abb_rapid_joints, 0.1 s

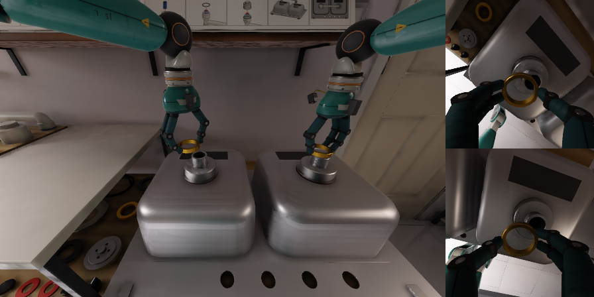R joints 82 56 -77 75 -91 77 -73, 554 -269 69, 0 -1 -100, 34 -94 1, 51, tips 0 -35 145, 12 33 146, -12 34 146. L joints 89 36 -78 69 -93 79 2, 560 95 79, 1 -1 -100, 64 -77 1, 52, tips 0 37 145, 12 -32 146, -12 -32 146. Torso joints 472. Base. Head 0 30. Camera 198 0 268, 87 0 -50, 0 -100 0
T_ROB_R: MoveAbsJ [81.7,55.7,-76.9,75.3,-91.3,77.4,-72.8], vmax, fine, tool0;
T_ROB_R: g_MoveTo 51.1;
T_ROB_R: Set_thumb [0.0,-35.0,145.2];
T_ROB_R: Set_index [11.5,32.5,146.5];
T_ROB_R: Set_middle [-11.5,33.8,146.5];
T_ROB_L: MoveAbsJ [89.2,35.6,-78.4,68.9,-92.8,79.5,1.8], vmax, fine, tool0;
T_ROB_L: g_MoveTo 51.7;
T_ROB_L: Set_thumb [0.0,37.0,145.2];
T_ROB_L: Set_index [11.5,-32.0,146.2];
T_ROB_L: Set_middle [-11.5,-31.7,146.2];
Set_torso [472.0];
Set_base [0.0,0.0,0.0];
Set_head [0.0,29.9];

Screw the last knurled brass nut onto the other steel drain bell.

T_ROB_R: MoveAbsJ [81.8,55.7,-76.9,75.5,-91.4,77.5,-72.6], vmax, fine, tool0;
T_ROB_R: g_MoveTo 36.6;
T_ROB_R: Set_thumb [0.0,-17.6,141.2];
T_ROB_R: Set_index [11.5,18.9,143.6];
T_ROB_R: Set_middle [-11.5,20.1,143.7];
T_ROB_L: MoveAbsJ [89.2,35.8,-78.4,69.1,-92.8,79.4,1.8], vmax, fine, tool0;
T_ROB_L: g_MoveTo 37.0;
T_ROB_L: Set_thumb [0.0,21.3,142.3];
T_ROB_L: Set_index [11.5,-18.8,143.5];
T_ROB_L: Set_middle [-11.5,-18.0,143.2];
Set_base [-0.1,-14.5,0.0];
